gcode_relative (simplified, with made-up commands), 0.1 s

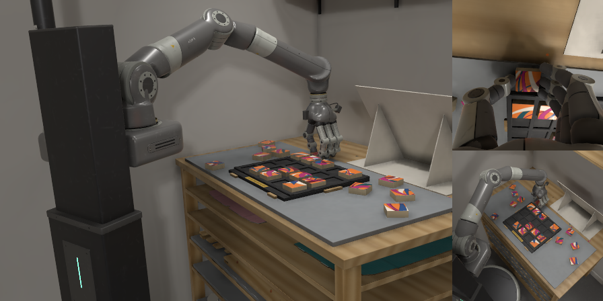R 729 -184 39, -1 -2 -100, -38 -92 2, 46, tips 0 -35 175, 30 32 178, 0 34 178, -30 34 178. Base. Camera -777 -997 482, 75 62 -24, 62 -78 -6

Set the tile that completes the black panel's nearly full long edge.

G91 G1 X0.0 Y0.0 Z5.0 A0.0 B0.0 C0.0 S31.3
